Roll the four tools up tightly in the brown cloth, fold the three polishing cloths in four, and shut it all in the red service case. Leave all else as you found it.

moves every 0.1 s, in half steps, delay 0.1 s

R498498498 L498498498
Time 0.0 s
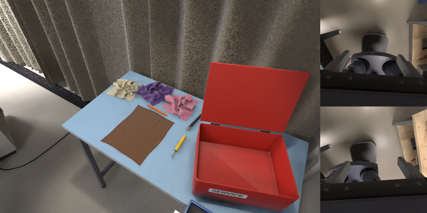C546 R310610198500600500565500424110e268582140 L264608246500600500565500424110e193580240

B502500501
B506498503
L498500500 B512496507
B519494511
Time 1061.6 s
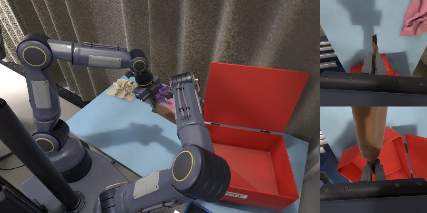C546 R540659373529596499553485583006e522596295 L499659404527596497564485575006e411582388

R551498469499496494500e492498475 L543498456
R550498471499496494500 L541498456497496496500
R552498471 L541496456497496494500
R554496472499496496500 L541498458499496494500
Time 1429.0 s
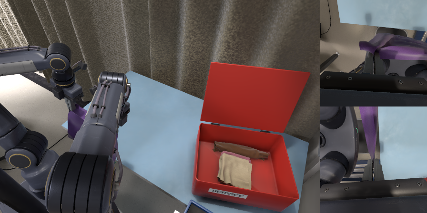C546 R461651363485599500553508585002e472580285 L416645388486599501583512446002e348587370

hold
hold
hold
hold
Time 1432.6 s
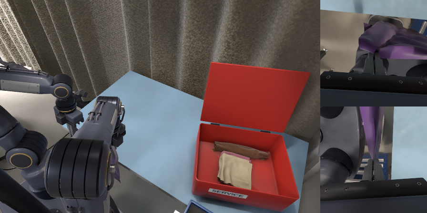C546 R457673353491599486552517583002e469580292 L412673378491599486584500446002e347587369

hold
hold
hold
L500500500
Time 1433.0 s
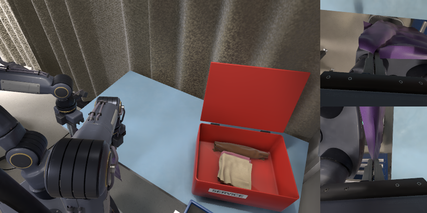C546 R457673353491599486552517583002e469580292 L412673378491599486584500446002e347587369

hold
R500498500
hold
hold
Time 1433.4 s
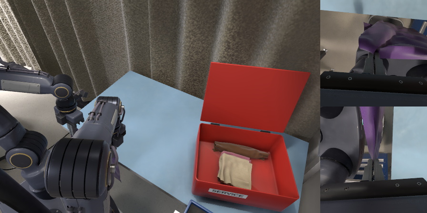C546 R457673353491599486552517583002e469580292 L412673378491599486584500446002e347587369

hold
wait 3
R502502500 L502500502
R505504503 L505502505
R510508510 L508506511
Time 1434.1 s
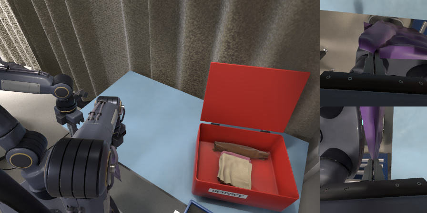C546 R457673353491599486552517583002e469580293 L412673379491599486584500446002e348587369

R513510516 L511510516500498500500
R516514520 L516514520
R518518521 L518516523
R518518523500500500500 L519516525
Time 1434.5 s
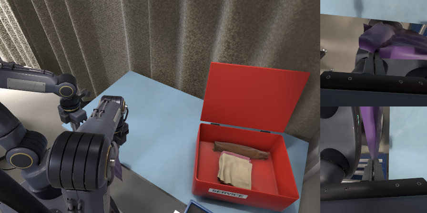C546 R460676357491598485552517583002e469580298 L415676382491598485585500447002e354585370

R521516525e490504536 L519516527
R521512527 L519514527500500500500
R519510529500500500500 L519510529
R521508529 L522508531
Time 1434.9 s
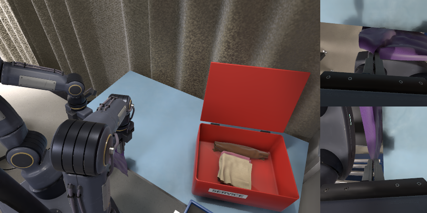C546 R464679362491598485552517583002e467581303 L419679388490598485585500447002e360583372

R522506531 L522506533500500500500
R522506533500500500500 L522504531
R522506531 L522504531
R522504531 L522506531498500500500
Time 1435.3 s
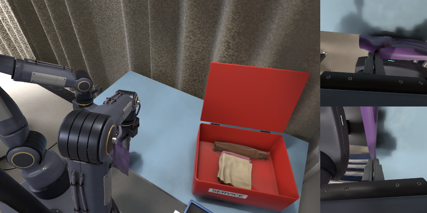C546 R469681370490598485553518583002e468583313 L424681395490598485585500447002e370582376

R522504533500500502500 L522506533
R524506532 L522504533
R524506532498500500500 L522504533
R522506531 L522506531500500500500
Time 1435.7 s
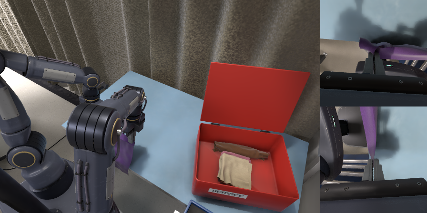C546 R474682377489598484552519583002e469586320 L428682403490598483585500447002e377583379

R522506533 L522506533
R522506531500500502500 L522506531
R522506533e502520536 L522506533500500500500
R522506531498500500500 L522506533498500502500e543510515
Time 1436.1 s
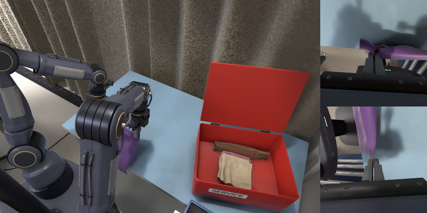C546 R478684384489598483552520583002e470589327 L433683409490598483585500447002e385584383

R522506531 L520506531
R522506533 L522506531
R522506533500500502500 L522506533500500500500
R522506531 L522506533
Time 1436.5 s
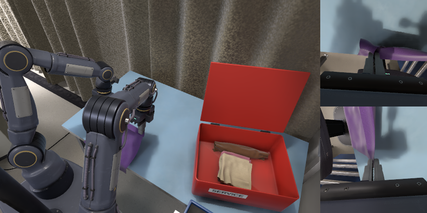C546 R483685391489598482552521583002e471594334 L438685417489598482585500447002e392587386

R522506531498500500500 L522506531498500500500
R522506531498500500500 L520506531
R522508531 L520506533
R519508529 L520506531500500500500
